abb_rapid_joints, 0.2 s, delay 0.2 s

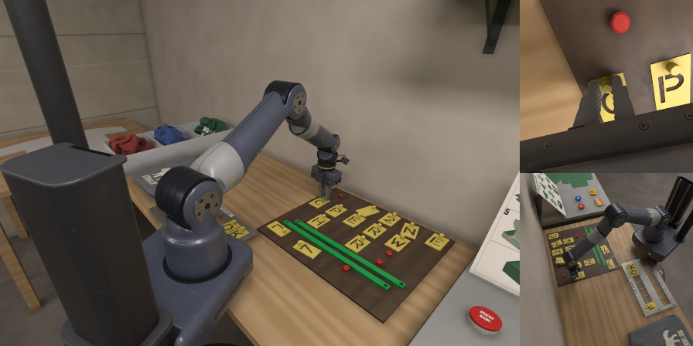R joints 15 71 51 -2 58 10, 645 -166 29, 0 -3 -100, -41 -91 2, 17. Torso joints 549. Base. Camera -352 -372 625, 80 40 -45, 44 -90 -1
MoveAbsJ [15.4,70.8,50.5,-1.7,58.3,9.7], vmax, fine, tool0;
g_MoveTo 16.8;
Set_torso [549.4];
Set_base [0.0,0.0,0.0];

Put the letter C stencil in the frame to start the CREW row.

MoveAbsJ [15.4,70.2,50.7,-1.7,58.7,9.6], vmax, fine, tool0;
g_MoveTo 7.0;
Set_base [-0.1,0.1,0.0];
